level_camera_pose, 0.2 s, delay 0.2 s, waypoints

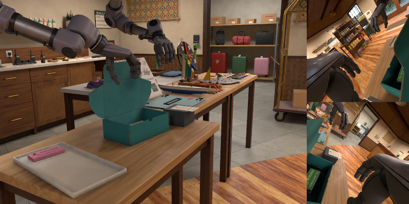R -101 135 990, 22 97 13, 83 -26 49, 45, tips 15 17 124, 23 77 125, 5 77 125, -13 77 122, -35 78 109. L 37 116 1344, 7 97 -25, -27 26 93, 63, tips 15 -7 124, 24 -86 125, 5 -86 126, -14 -86 121, -36 -87 110. Base. Camera 406, 0 22 98, 100 2 0
R475534498522597513583474549045t500500500i500500500m500500500r500500500l500500500 L509529586507597475473526593063t500500500i500500500m500500500r500500500l500500500 B500500500

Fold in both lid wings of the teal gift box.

R475534498522597514583474549045i500499501 L509529586508597476472526593063i500501500 B453545394
